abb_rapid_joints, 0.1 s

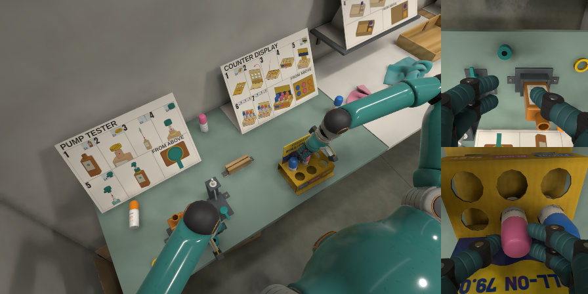R joints 136 79 -93 130 98 -75 -10, 439 -162 101, 22 4 -97, 1 100 4, 24, tips 0 -21 145, 12 20 146, -12 21 146. L joints 149 109 -87 137 115 -95 -32, 350 293 188, 20 0 -98, 4 100 1, 32, tips 0 25 146, 12 -24 146, -12 -25 147. Torso joints 378. Base. Camera 99 324 945, 52 -23 -82, -50 -86 -7
T_ROB_R: MoveAbsJ [136.3,78.6,-93.1,130.0,98.1,-75.1,-10.0], vmax, fine, tool0;
T_ROB_R: g_MoveTo 24.2;
T_ROB_R: Set_thumb [0.0,-20.8,144.8];
T_ROB_R: Set_index [11.5,20.2,146.4];
T_ROB_R: Set_middle [-11.5,20.8,146.2];
T_ROB_L: MoveAbsJ [148.6,109.2,-87.0,137.2,115.2,-95.1,-32.4], vmax, fine, tool0;
T_ROB_L: g_MoveTo 32.4;
T_ROB_L: Set_thumb [0.0,25.0,145.7];
T_ROB_L: Set_index [11.5,-24.2,146.4];
T_ROB_L: Set_middle [-11.5,-24.8,147.1];
Set_torso [377.6];
Set_base [0.0,0.0,0.0];

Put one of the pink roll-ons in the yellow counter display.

T_ROB_R: MoveAbsJ [136.8,78.6,-94.7,130.3,97.4,-74.0,-9.8], vmax, fine, tool0;
T_ROB_R: g_MoveTo 9.6;
T_ROB_R: Set_thumb [0.0,-5.9,139.6];
T_ROB_R: Set_index [11.5,8.9,142.6];
T_ROB_R: Set_middle [-11.5,9.4,142.4];
T_ROB_L: MoveAbsJ [148.7,109.1,-87.0,137.1,115.3,-95.2,-32.4], vmax, fine, tool0;
T_ROB_L: g_MoveTo 32.5;
T_ROB_L: Set_thumb [0.0,24.3,145.6];
T_ROB_L: Set_index [11.5,-24.1,146.5];
T_ROB_L: Set_middle [-11.5,-24.5,147.1];
Set_base [-0.1,0.1,0.0];
